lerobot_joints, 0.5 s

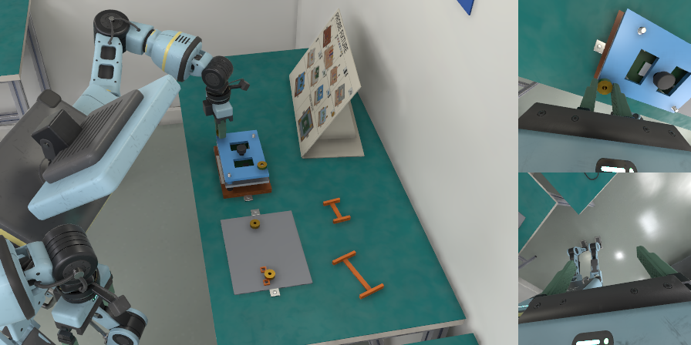R joints 29 131 37 121 142 -91 46, 328 -281 347, 0 0 -100, 0 -100 0, 110. L joints 89 120 -71 122 99 -75 40, 254 565 93, 0 0 -100, 60 -80 0, 25. Torso joints 362. Base. Camera 785 -789 1337, -21 68 -70, 96 29 0
{"right_j1.pos": 28.5, "right_j2.pos": 131.3, "right_j3.pos": 36.5, "right_j4.pos": 121.1, "right_j5.pos": 141.5, "right_j6.pos": -91.1, "right_j7.pos": 46.4, "right_grip.pos": 100, "left_j1.pos": 89.1, "left_j2.pos": 120.4, "left_j3.pos": -70.9, "left_j4.pos": 122.3, "left_j5.pos": 98.9, "left_j6.pos": -74.8, "left_j7.pos": 40.1, "left_grip.pos": 23, "t1.pos": 362.2, "forward.pos": 0.0, "left.pos": 0.0, "turn_left.pos": 0.0}

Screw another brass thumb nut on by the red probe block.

{"right_j1.pos": 28.4, "right_j2.pos": 131.4, "right_j3.pos": 36.5, "right_j4.pos": 121.1, "right_j5.pos": 141.5, "right_j6.pos": -91.1, "right_j7.pos": 46.4, "right_grip.pos": 100, "left_j1.pos": 90.3, "left_j2.pos": 119.8, "left_j3.pos": -72.3, "left_j4.pos": 122.4, "left_j5.pos": 97.7, "left_j6.pos": -74.9, "left_j7.pos": -3.8, "left_grip.pos": 0, "t1.pos": 362.5, "forward.pos": 0.0, "left.pos": 0.1, "turn_left.pos": 0.0}
